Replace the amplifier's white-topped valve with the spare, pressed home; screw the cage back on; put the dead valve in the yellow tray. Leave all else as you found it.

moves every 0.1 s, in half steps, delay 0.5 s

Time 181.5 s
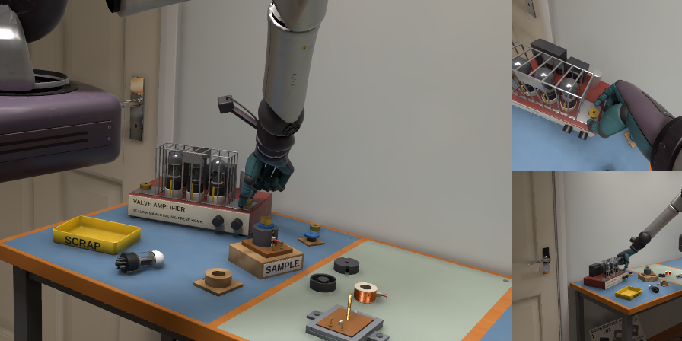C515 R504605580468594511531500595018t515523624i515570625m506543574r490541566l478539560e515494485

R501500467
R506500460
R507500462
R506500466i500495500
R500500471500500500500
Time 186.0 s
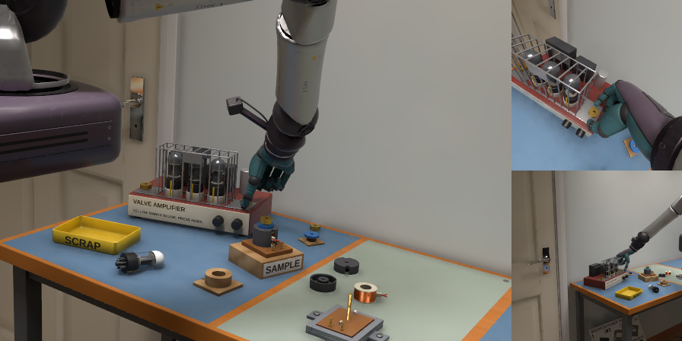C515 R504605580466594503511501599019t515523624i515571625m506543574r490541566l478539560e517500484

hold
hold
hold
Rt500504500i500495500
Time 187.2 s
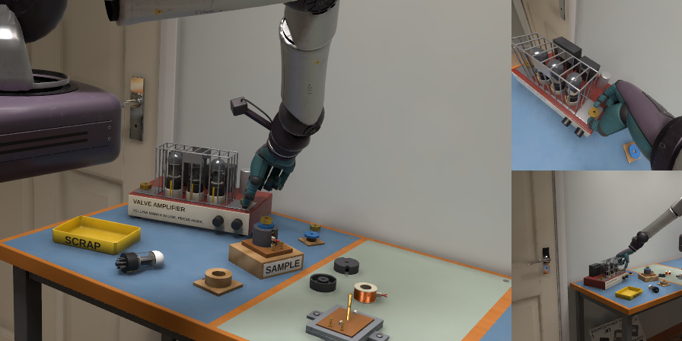C515 R504605580465594501506501600012t515527624i515566626m506543574r490541566l478539560e517501484

Rt501514496i502484495m500500497r500500497l501500497
Rt502520493i504478491
Rm500500497r500500497
R499498496501508498500t502520493i504478491m500500497r500500497l501500497
R499498496502526499500i503478492m500500497
R497498495502542499500m500500497r500500497
R497498495502552499500m500500497r500500497l500500498
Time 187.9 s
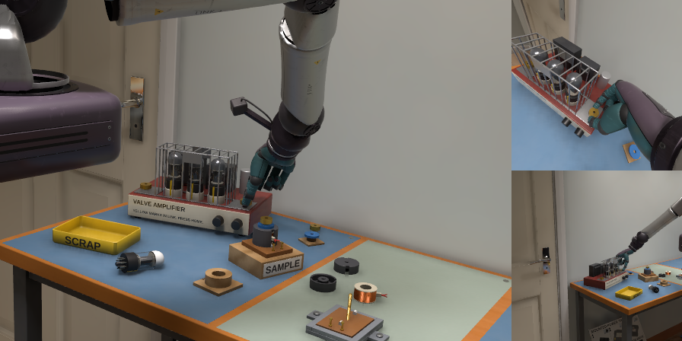C515 R504605580465594501506501600007t515531624i515562626m506543572r490540564l479539558e517501484

R497498495500556500500t503513496i503484494m500500497l500500498
R497500495500558500500t504511497i502486495m500500497r500501497l500500498
R498500493500558500500t506514496i503484494m500500497l500501498
R498500493500558500500t506512497i502487496m500501498
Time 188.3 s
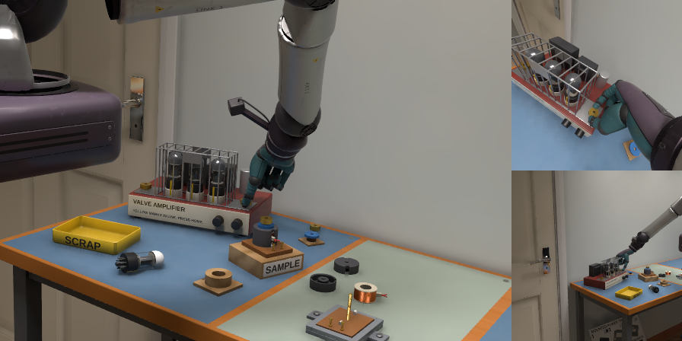C515 R504605580466594506517500599006t514531624i515561626m506543568r490540561l479539555e516498484

R498500493500548500500t506514496i502484495m500501498r499501499e468466545
R499500496500532500500t506516496i502482494m500501499l500501499
Rt507518494i503480492m500501499r499501499
Rt508520493i504478491r500502499l500501499
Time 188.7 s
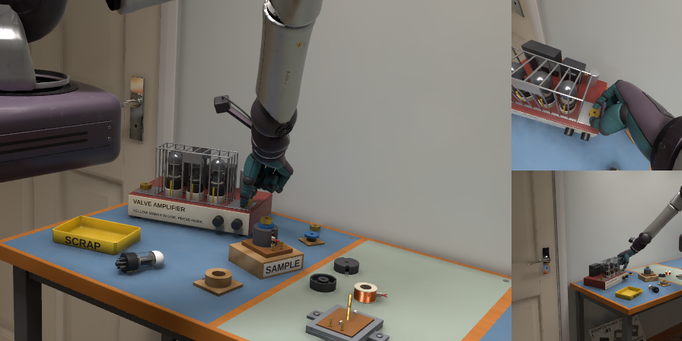C515 R504605580470594516547500588007t512531624i516561626m507543565r490541557l479540552e512490490

hold
hold
R499498498t506515496i501483494
Rt502505499i500494498
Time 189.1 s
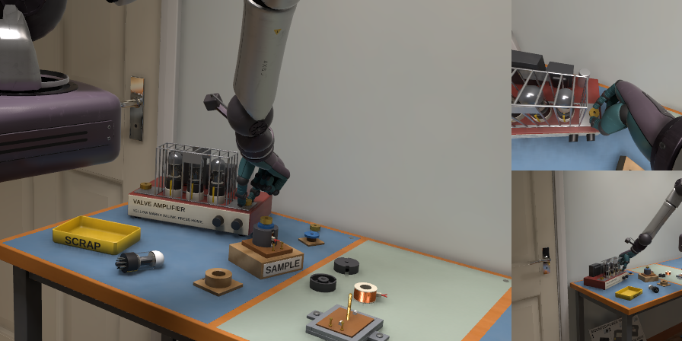C515 R504605580474594523565500576007t512531624i516562626m507545563r490542556l478541551e508485495

Rt500499500i500501500r500499500
Rt500497500i500503500
R499498498501500498500t500495500i500504500
Rt501481500i499518499m500499505r500499504l501498502
Rt502472500i498524499m500498507l501498505
Rt503471499i498518499m500499508r500498507l500499504
Rt502490500m500500506r500499505l500499503
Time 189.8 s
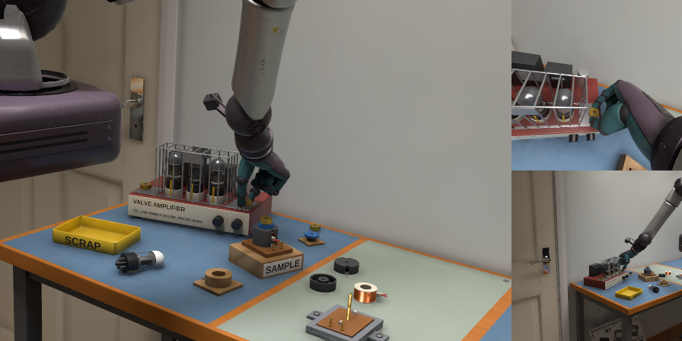C515 R504605580474594522565500576009t513530623i518564626m507545563r490542556l478542551e508485495

Rt500502500i499500500m500500505r500500504l500499505
Rt500508501r500500502
Rr500500502l500501503
Rr500500502l500501501
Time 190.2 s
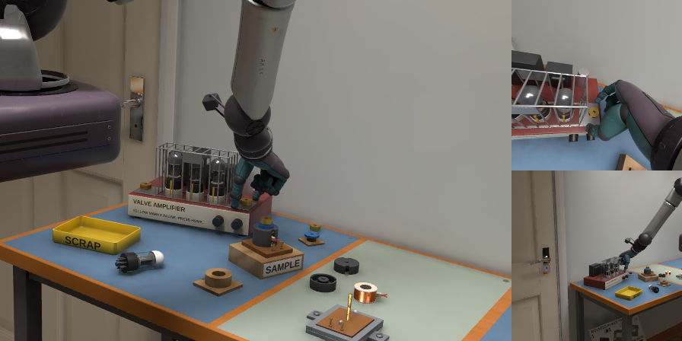C515 R504605580475594523565500576044t515505624i516585625m507543569r490541560l479540554e508485496

Rt500501500
R501496498r500500501
R501480498
R497464495
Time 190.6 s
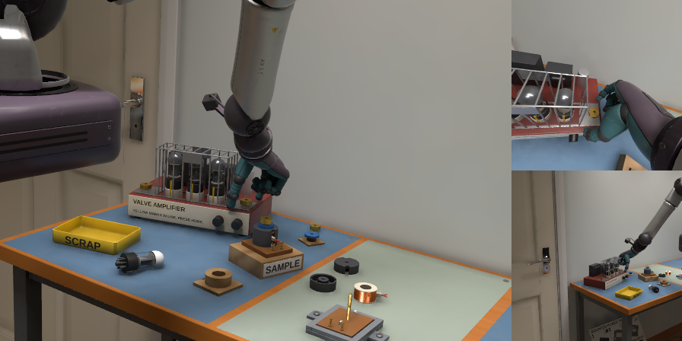C515 R504605580475594523565500576042t515507624i515585625m507543574r490540564l478539559e508485496

R493446481502496499500
R485436460505490497500
R473436431510480495500
R460444409514470494500
R453460400514460496500
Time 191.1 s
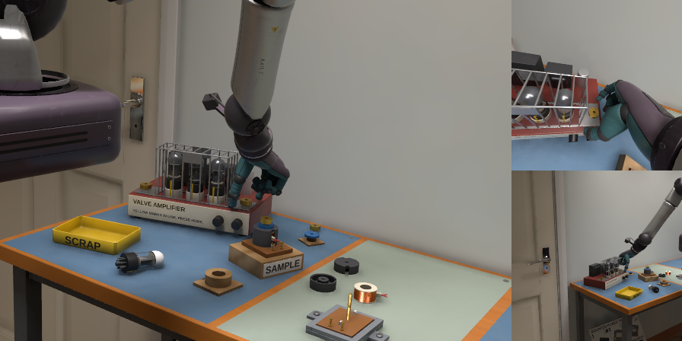C515 R504604580475594523565499576041t515508624i515585625m507543574r490540566l478540559e507483495

R447474405513454498500
R445490419510452501500
R442502428508450502500
R444512437505450506500
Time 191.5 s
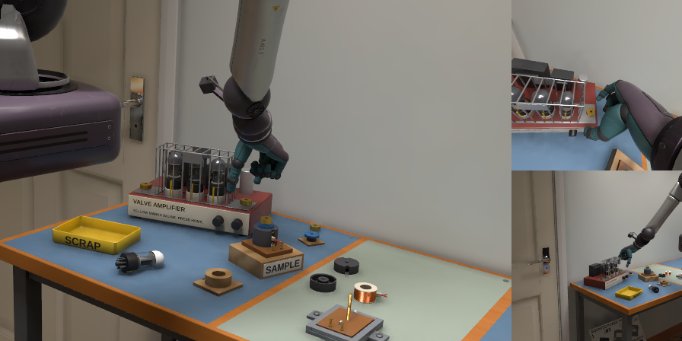C515 R501594573475594524560496580041t515508624i515585625m507543574r490540566l478540559e510476482

R444518444502450507500
R445522446500450506500
R445522448500452506500
R445524448500452506500
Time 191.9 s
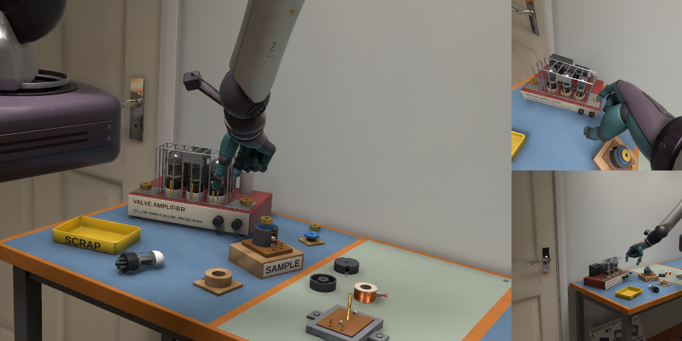C515 R492590558470593523538489592041t515508624i515585625m507543574r490540566l478540559e517483460

R442524449500452506500
R442524449500450506500e504558474
R442524451500450506500
R443524452500452508500
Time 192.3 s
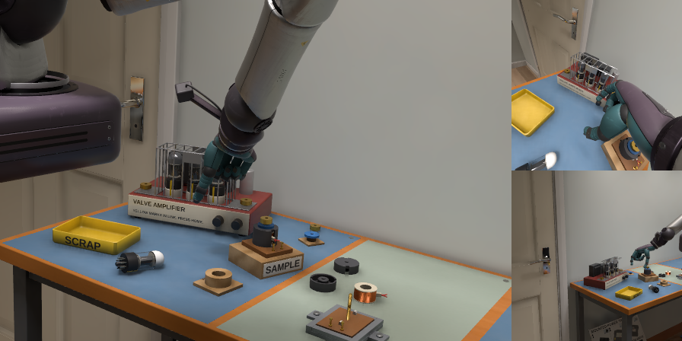C515 R483593549462591515511489599041t515508624i515585625m507543574r490540566l478540559e519495447

R443524452500452508500
R451524456500458506500
R457526462499464504500
R466532473499472504500
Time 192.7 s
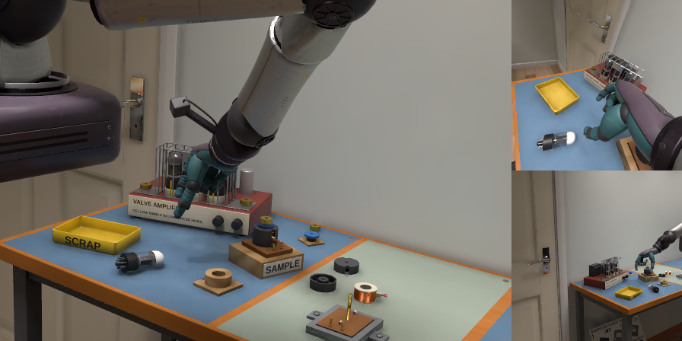C515 R473597540457590504484488598041t515508624i515585625m507543574r490540566l478540559e520505442

R477536480499480502500
R486534490
R493526494
R497516497
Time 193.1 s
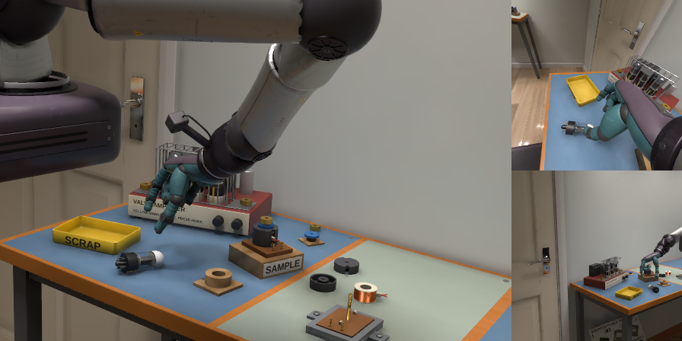C515 R464601532454588492460487591041t515508624i515585625m507543574r490540566l478540559e520513442

hold
hold
hold
R498500499
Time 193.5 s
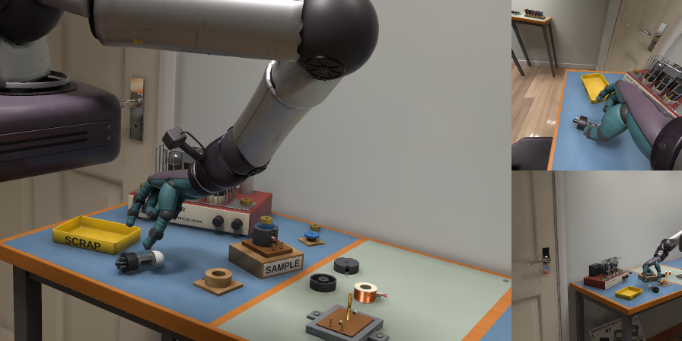C515 R461607529454588487450487586041t515508624i515585625m507543574r490540566l478540559e520517444

hold
hold
hold
hold
hold
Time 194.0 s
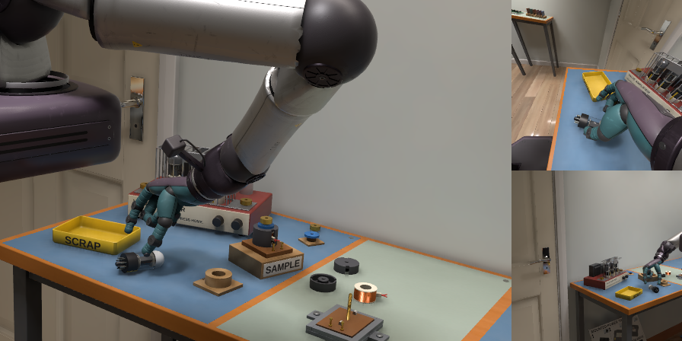C515 R461609529454588487450487586041t515508624i515585625m507543574r490540566l478540559e520518444

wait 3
R504508495500498500500t500504500i500495500
R507520490500494500500t500505500
R510532488i500495500
R507538490500494500500t500504500i500495500
R504536493t500503500i500495500
R501528496t500503500i500495500
Rt500504500i500495500
R499508498t500504500i500495500
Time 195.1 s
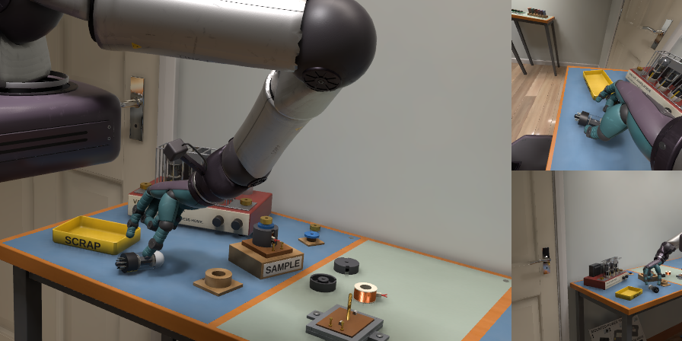C515 R462611528454588486448487585035t515512624i515581625m507543574r490540566l478540559e520520444

Rt500504500i500495500
Rt500504500i500495500
Rt500504500i500495500
Rt500504500i500495500
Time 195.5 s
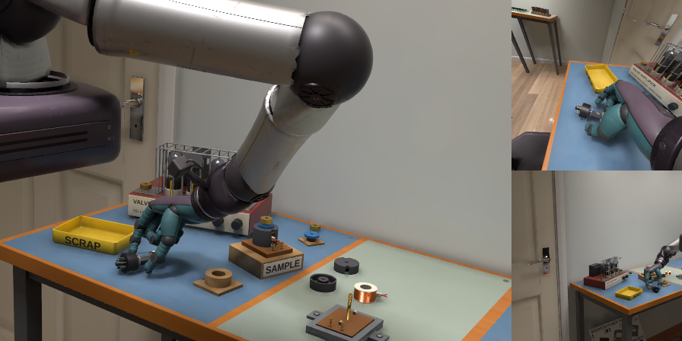C515 R462616527454587485447487584028t515516624i515575625m507543574r490540566l478540559e520524445

Rt500504500i500495500
Rt500504500i500495500
Rt500504500i500495500
Rt500505500i501494500
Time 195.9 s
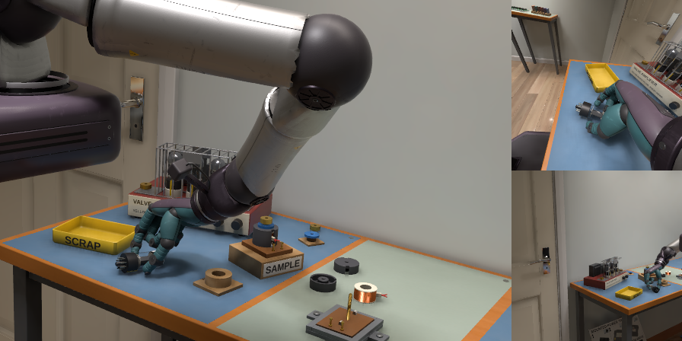C515 R462617527454588485447487584021t515520624i515569625m507543574r490540566l478540559e520524445

Rt500506499i501494498
Rt501512497i502488496m500500497r500500497l501500498
Rt501518495i502483493
R498496499i502484494m500500497l501501497
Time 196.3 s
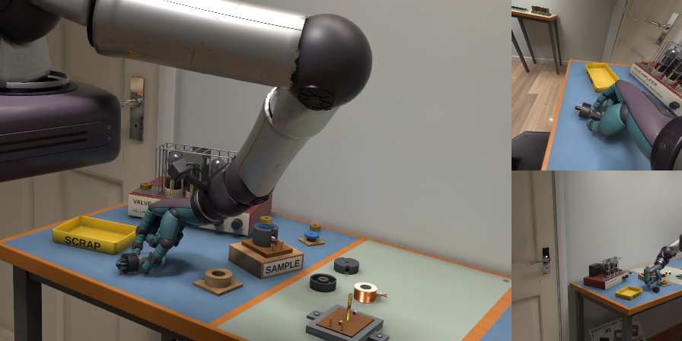C515 R462617527454588485447487584015t515524625i515564626m507543574r490540566l478540559e520524445

R498486499t501519495i503483494m500500497r500500497
R500472500m500500497l500500498
R500458500m500500497r500500497l500500498
R499450498m500500497r500500497l500500498
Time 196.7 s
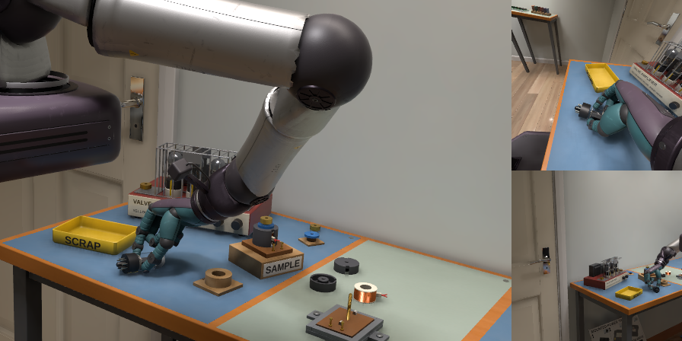C515 R462617527454588485447487584012t515525624i515562625m507543571r490540564l479540558e520524445

R499454498
R498464499t502519495m500500497r500501497l500501498
R498478499
Rt503519495m500500497l500501498
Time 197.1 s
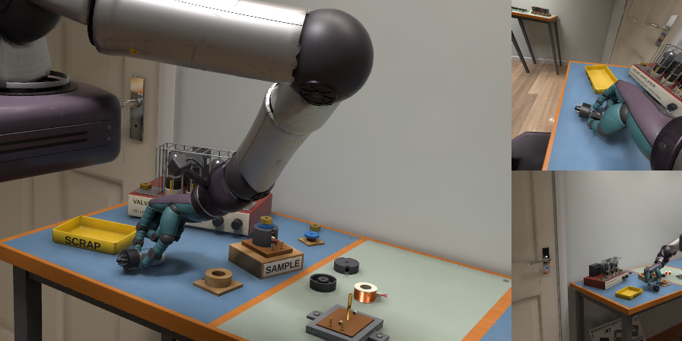C515 R463613527454588485447487584012t515525624i516562625m507544568r490540561l479540555e520522444

Rm500501498r499501498l500501498
hold
hold
hold
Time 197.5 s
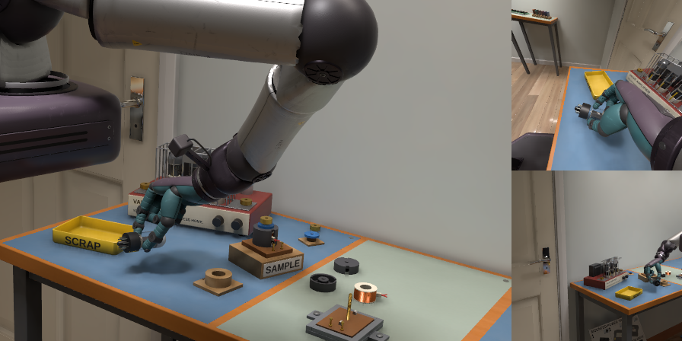C515 R463607527454588485447487584012t515525624i516562625m507544565r490541558l478541553e520516443

hold
R492496506500506500500
R485492514500512500500
R474486526501524498500
R466484538501532498500
R457480546501542496500
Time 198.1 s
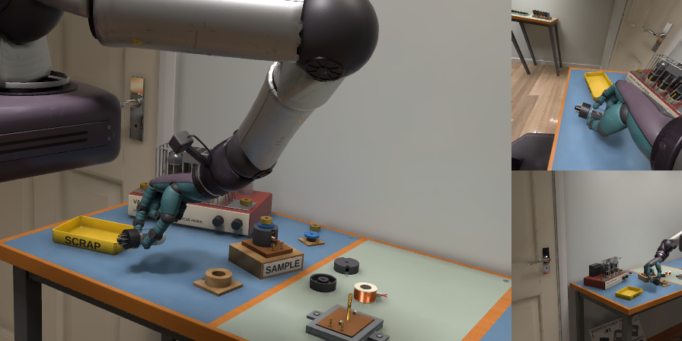C515 R463606527454588485447487584013t515525625i516562625m507545563r490542556l478542551e520516443

R454476551501546496500
R450474554501548496500
R449474554501548496500
R448474555503548497500
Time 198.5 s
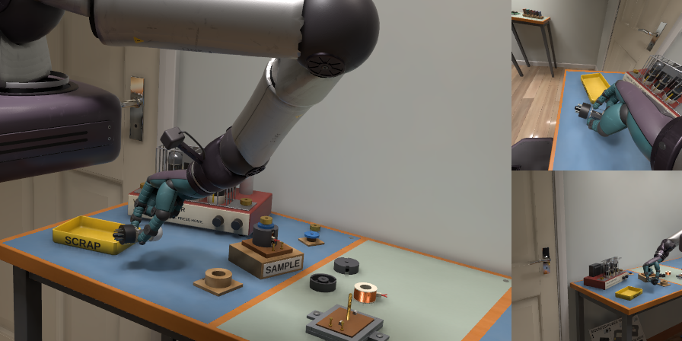C515 R459605531453588490456487589013t515525625i516562625m507545563r490542556l478542551e521514445

R450476554503550497500
R451478552501548496500
R454484549501546496500
R460498542501540496500
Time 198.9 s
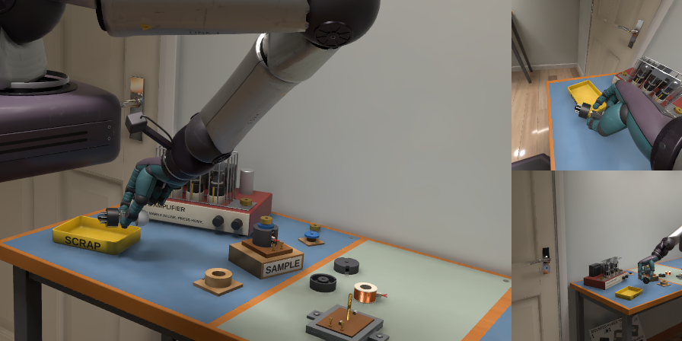C515 R452601540454589502481488597013t515525625i516562625m507545563r490542556l478542551e521506455

R469514535501534496500
R477530522501524496500t503519495i502484495r500501500
R486540512
R492538506501506498500
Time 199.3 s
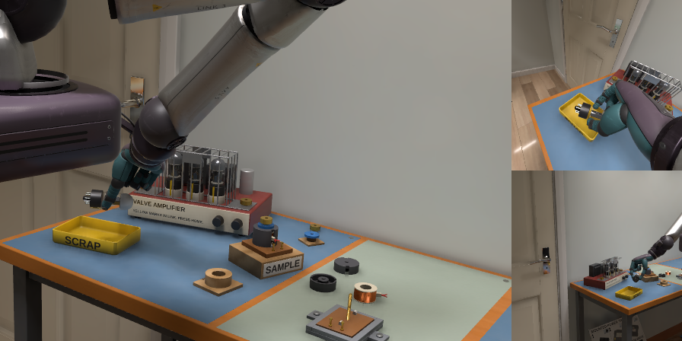C515 R443598551458589516510487599013t515525625i516562625m507545563r490542556l478542551e518497476

R496530501
hold
R499508498
hold
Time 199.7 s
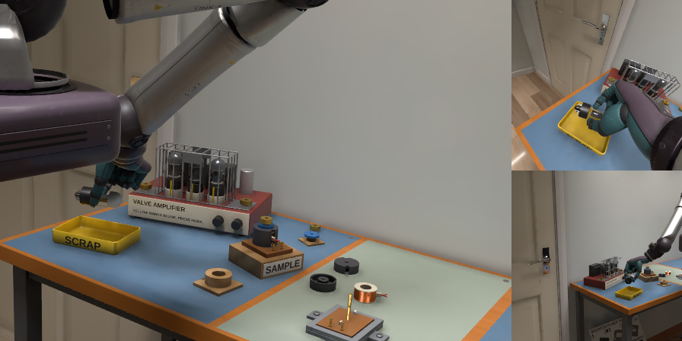C515 R440602555462590521523487597013t516526625i516563625m507545563r490542556l478542551e515502488

hold
hold
hold
hold
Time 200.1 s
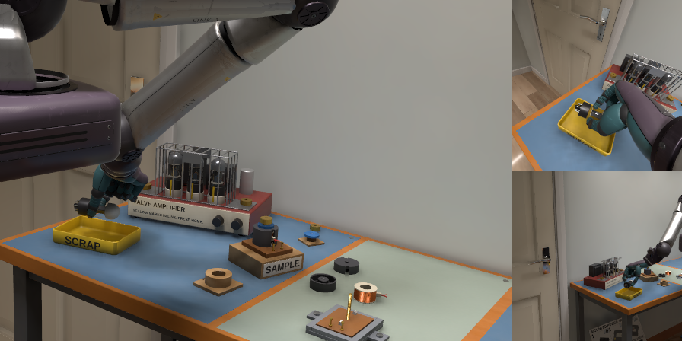C515 R439606556462590522523487596013t517526625i515563625m507545563r490543556l478542551e515507489

R501512496501496498500
R503526497499492498500
R503540497499492498500t501518495
R503546497
R501542496501496498500
R499532496
R501518498
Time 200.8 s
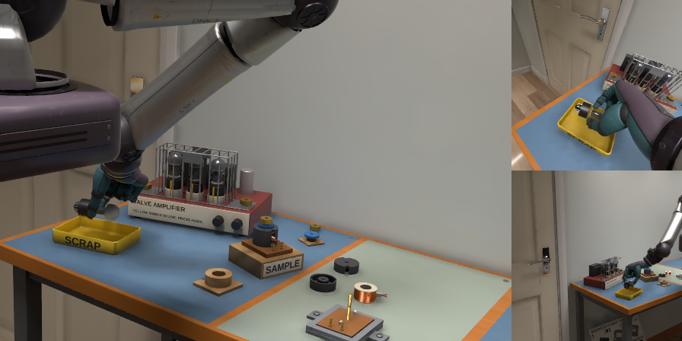C515 R439607556463590521522486597013t517526625i515563625m507545563r490543556l478542551e515508489

R499508498500500500500
hold
hold
hold
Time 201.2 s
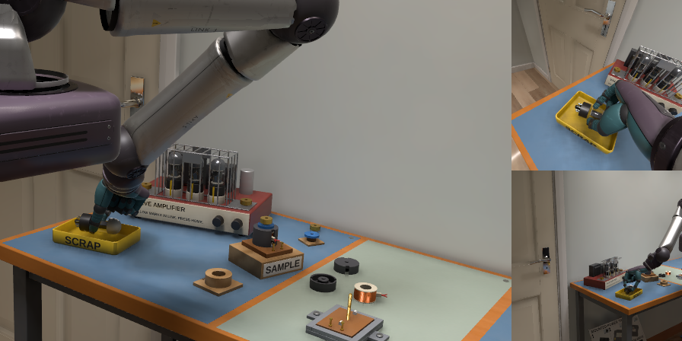C515 R440614555463591519519487597013t516526624i515563625m507545563r490543556l478542551e515513490

hold
Rt500509498i501491498
Rt500499500i500499500
R500498500t500498500i500502500
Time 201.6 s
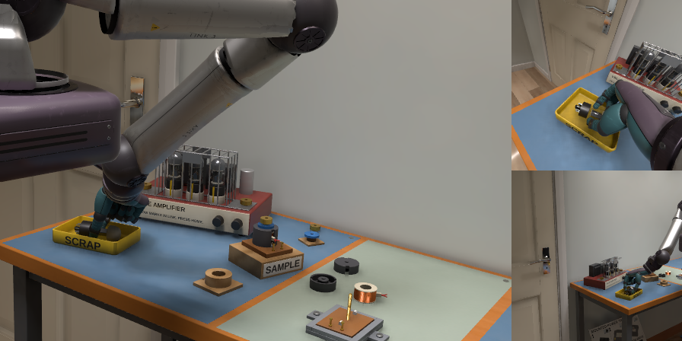C515 R440616555463591519519487597013t516526624i515563625m507545563r490543556l478542551e515515490

Rt500496500i500504500
Rt500491500i500512500m500500502r500499502l500499501
Rt499491500m500499505r500497503l501498505
R499498498t499496500m500500506r500498506l500499503
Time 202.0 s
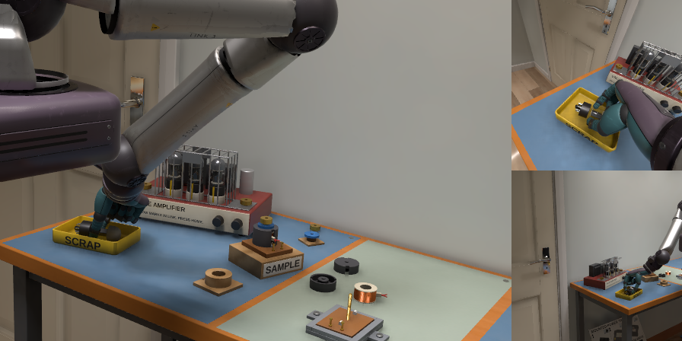C515 R440616555463591519519487597013t516526625i515564626m507545563r490543556l478542551e515515490

Rt499501500i500502500m499500506r500499504l501498506
Rm499500506r500500503
Rr500500502
Rm500499503r500500502l500500502
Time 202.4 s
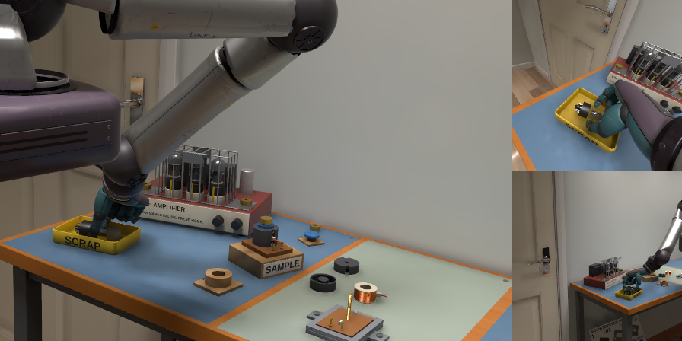C515 R440616556463591519519487597026t516518625i515573626m507544565r490541558l478541552e515514490

Rr500500502
R501494498m500500501r500500502
R501486498r500500502
R501470498
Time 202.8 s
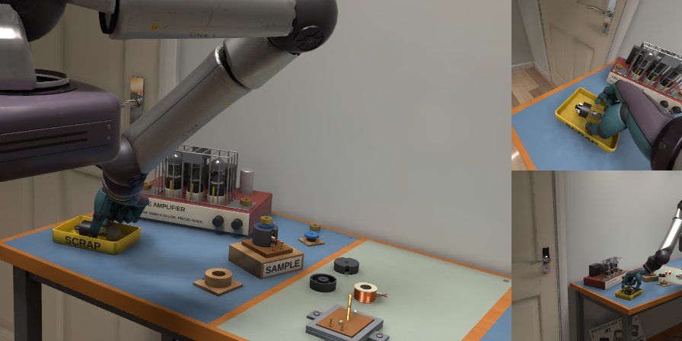C515 R440616555463591519519487597026t515518625i515576626m506544573r490540563l479539558e515514490

R499450498
R497428495504500499500
R497406489509500498500
R497398480517500499500
R496400472526500497500e519466435
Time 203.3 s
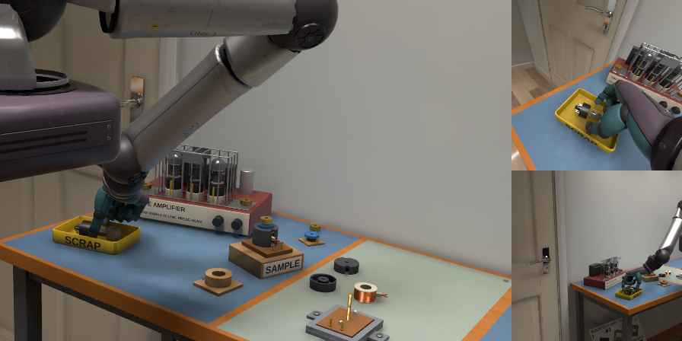C515 R440614555463591519519487597026t515518625i515576626m506543574r490540565l478539559e515512490

R495414467528500496500e522494427
R497428468528500496500e518506432
R497446474523500499500e517506443
R497462480517500499500e510508459
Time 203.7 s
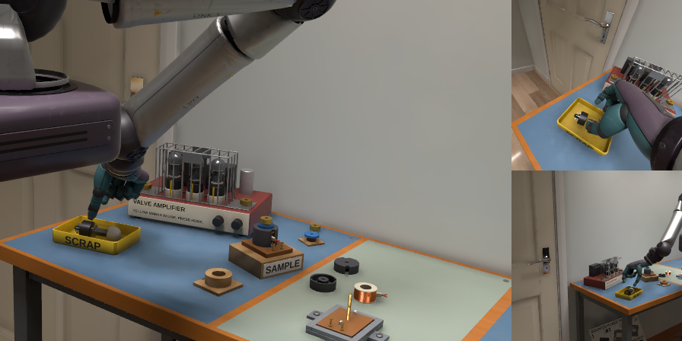C515 R440600555464590523519483597026t515518625i515576626m506543574r490540566l478539559e516501487

R497476489511500499500
hold
hold
hold
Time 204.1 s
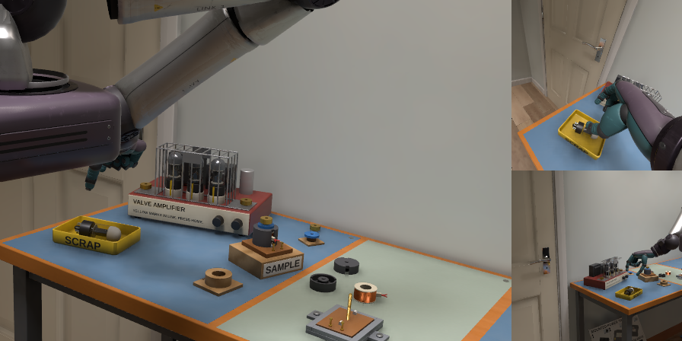C515 R439587550466587537518468593026t515518625i515576626m506543574r490540566l478539559e519500476

hold
hold
R499500498
hold
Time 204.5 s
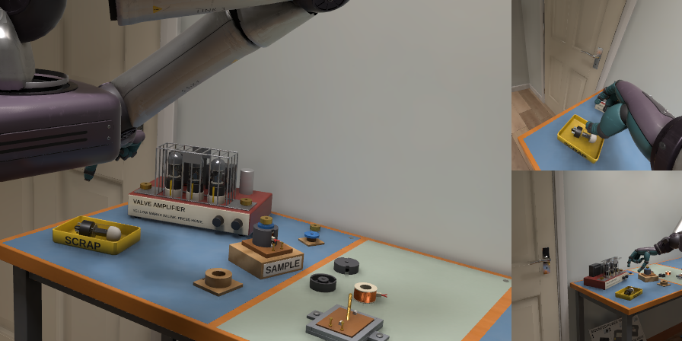C515 R439584549466585541518463591026t515518625i515576626m506543574r490540566l478539559e519501473

hold
hold
hold
R499500498
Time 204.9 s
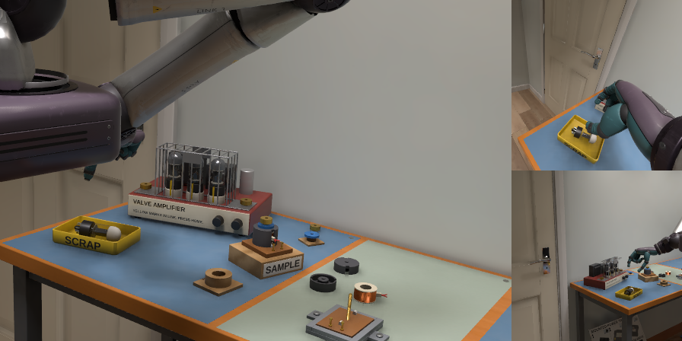C515 R439584549466585541518463591026t515518625i515576626m506543574r490540566l478539559e519501473

hold
hold
